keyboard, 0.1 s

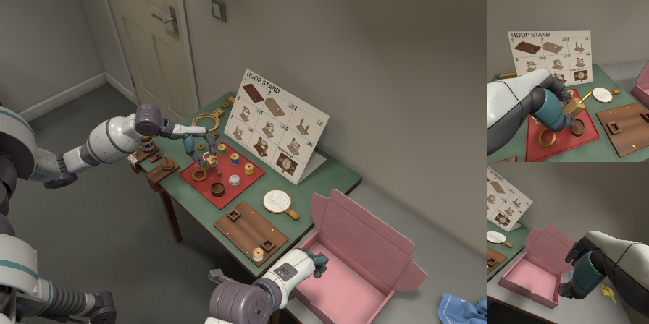R 111 841 369, 31 94 15, 70 -33 64, 56, tips 21 20 153, 30 96 155, 6 96 154. L -159 1005 904, 37 84 -39, -72 -1 -69, 20, tips 21 -37 153, 33 -77 155, 9 -77 154. Base. Camera 1164, -2 75 66, 100 3 0

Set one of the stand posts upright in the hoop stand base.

R> x1 L> d11 r1 s17 k3 l3 x15
